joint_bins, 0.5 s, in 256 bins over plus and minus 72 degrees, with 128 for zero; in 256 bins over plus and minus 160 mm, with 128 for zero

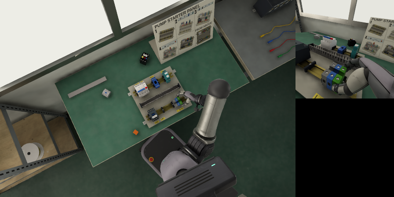R joints 141 41 -55 130 -85 65 49, 283 -314 55, 18 59 -78, 96 -28 2, 49, tips 14 8 105, 20 70 105, 4 69 105, -9 36 47. Torso joints 806. Base. Camera 304 -37 1204, 12 -12 -99, -71 -71 0

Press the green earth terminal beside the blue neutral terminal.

132 121 124 131 126 130 133 255 127 113 127 128 142 128 129 144 128 128 127 131 128 128 128 128
